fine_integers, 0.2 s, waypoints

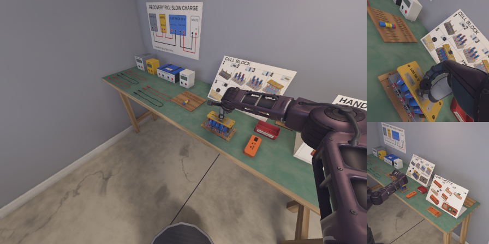R 645 -103 95, 0 0 -100, 99 -16 0, 23, tips 12 22 104, 20 57 105, 5 58 105, -8 34 50, -18 34 45. Base. Camera 133 12 527, 70 12 -70, 17 -99 0
64541,-10255,9503,-23940,-20296,5,2330,1235,2185,10404,1994,5731,10529,508,5818,10530,-828,3408,4981,-1762,3360,4460,0,0,0

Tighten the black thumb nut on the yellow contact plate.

64537,-10173,9429,-28184,-13862,37,830,1408,2797,10302,1888,5274,10425,508,5362,10425,-803,3414,4813,-1745,3350,4372,5,3,0
